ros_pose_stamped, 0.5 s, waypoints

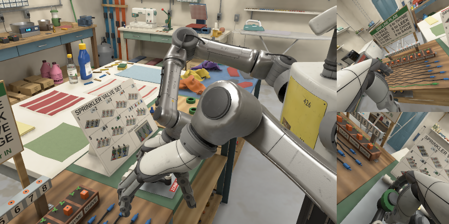R 587 -104 906, -1 -1 -100, 94 -34 0, 64, tips 12 11 134, 25 91 136, 6 91 135, -11 43 71. L 560 335 1178, 0 0 -100, -100 0 0, 104, tips 9 10 133, 25 -112 135, 7 -113 135, -11 -113 131. Base. Camera 560 716 1567, -4 -89 -46, -100 4 1
right_pose: {position: {x: 0.5867, y: -0.1040, z: 0.9057}, orientation: {x: 0.818, y: 0.575, z: -0.005, w: 0.001}}
right_gripper: {position: 0.0640}
right_thumb: {thumb_x: 0.0121, thumb_y: 0.0107, thumb_z: 0.1338}
right_index: {index_x: 0.0253, index_y: 0.0906, index_z: 0.1355}
right_middle: {middle_x: 0.0065, middle_y: 0.0913, middle_z: 0.1354}
right_ring: {ring_x: -0.0107, ring_y: 0.0434, ring_z: 0.0711}
left_pose: {position: {x: 0.5600, y: 0.3347, z: 1.1784}, orientation: {x: 0.707, y: -0.707, z: 0.000, w: 0.001}}
left_gripper: {position: 0.1037}
left_thumb: {thumb_x: 0.0088, thumb_y: 0.0099, thumb_z: 0.1331}
left_index: {index_x: 0.0249, index_y: -0.1125, index_z: 0.1348}
left_middle: {middle_x: 0.0065, middle_y: -0.1126, middle_z: 0.1353}
left_ring: {ring_x: -0.0113, ring_y: -0.1132, ring_z: 0.1313}
base: {forward: 0.0000, left: 0.0000, turn_left: 0.000}

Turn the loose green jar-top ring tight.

right_pose: {position: {x: 0.5869, y: -0.1052, z: 0.9065}, orientation: {x: 0.498, y: 0.867, z: -0.001, w: 0.000}}
right_gripper: {position: 0.0380}
right_thumb: {thumb_x: 0.0138, thumb_y: 0.0193, thumb_z: 0.1338}
right_index: {index_x: 0.0253, index_y: 0.0834, index_z: 0.1355}
right_middle: {middle_x: 0.0069, middle_y: 0.0843, middle_z: 0.1355}
right_ring: {ring_x: -0.0107, ring_y: 0.0436, ring_z: 0.0711}
left_pose: {position: {x: 0.5601, y: 0.3342, z: 1.1786}, orientation: {x: 0.707, y: -0.707, z: -0.001, w: 0.000}}
